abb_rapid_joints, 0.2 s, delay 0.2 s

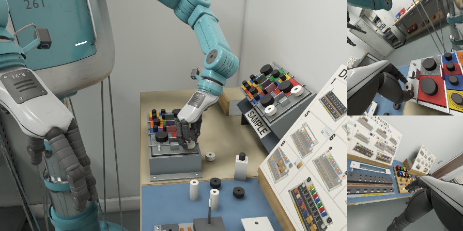R joints 31 26 -17 109 23 -93 23, 507 -254 272, 0 0 -100, 100 0 0, 96, tips 15 -12 123, 21 106 124, 4 106 125. L joints 50 39 -77 79 96 -52 -68, 413 149 84, 0 0 -100, 3 100 0, 10, tips 16 -29 124, 15 -65 125, 7 -44 63. Torso joints 503. Base. Camera 814 -390 512, -57 68 -46, 77 64 -1
T_ROB_R: MoveAbsJ [30.8,26.3,-16.7,109.2,22.5,-93.0,22.9], vmax, fine, tool0;
T_ROB_R: g_MoveTo 96.0;
T_ROB_R: Set_thumb [15.0,-12.0,123.1];
T_ROB_R: Set_index [21.2,105.6,124.3];
T_ROB_R: Set_middle [4.0,106.3,125.3];
T_ROB_L: MoveAbsJ [49.8,38.7,-76.6,79.4,96.5,-51.5,-67.8], vmax, fine, tool0;
T_ROB_L: g_MoveTo 10.3;
T_ROB_L: Set_thumb [15.5,-29.5,124.1];
T_ROB_L: Set_index [15.2,-65.2,125.1];
T_ROB_L: Set_middle [6.8,-44.5,62.9];
Set_torso [503.3];
Set_base [0.0,0.0,0.0];

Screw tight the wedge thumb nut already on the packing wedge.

T_ROB_R: MoveAbsJ [30.8,26.3,-16.7,109.0,22.6,-93.0,22.8], vmax, fine, tool0;
T_ROB_L: MoveAbsJ [51.4,34.4,-75.8,72.0,100.9,-61.2,-83.0], vmax, fine, tool0;
T_ROB_L: g_MoveTo 0.0;
T_ROB_L: Set_thumb [16.5,-46.0,119.2];
T_ROB_L: Set_index [18.0,-47.7,119.4];
T_ROB_L: Set_middle [6.8,-44.5,62.8];
